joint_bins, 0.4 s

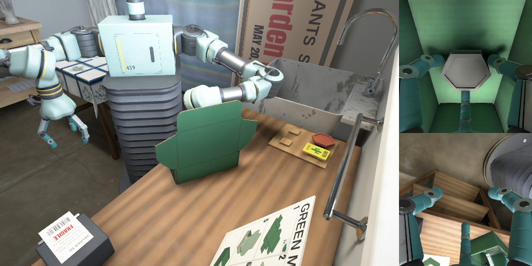R joints 91 46 -81 120 -127 121 83, 423 -202 917, 0 0 -100, -64 77 0, 85, tips 0 -51 146, 44 25 147, -44 25 147. L joints 71 48 -80 120 -141 113 81, 417 214 793, 0 0 -100, 68 73 0, 81, tips 0 50 147, 42 -24 147, -42 -24 147. Torso joints 283. Base. Camera 1028 166 1362, -80 6 -60, 8 100 0

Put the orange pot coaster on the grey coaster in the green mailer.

128 128 128 128 128 128 128 154 128 128 128 128 128 128 128 128 128 132 128 129 129 130 131 127 156 128 128 128 128 128 128 128 128 128 128 128 128 128
